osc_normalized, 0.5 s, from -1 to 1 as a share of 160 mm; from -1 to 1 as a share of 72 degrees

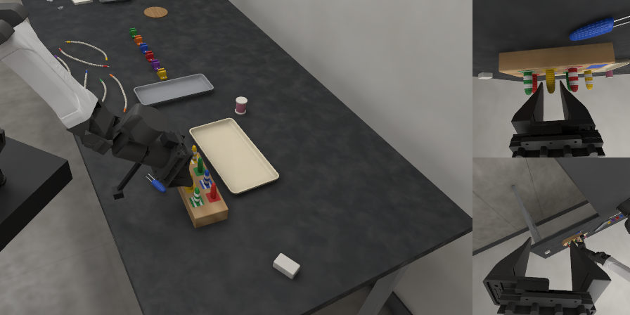R 251 -87 129, 21 69 -69, -57 66 49, 75. L 442 494 69, 59 58 -56, -71 71 -1, 32. Camera 750 -98 780, -22 69 -69, 92 38 8

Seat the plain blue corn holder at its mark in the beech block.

[0.000, 0.000, 0.000, 0.000, 0.000, 0.000, -1.00, -0.110, -0.041, 0.229, -0.001, 0.112, -0.152, 0.15]
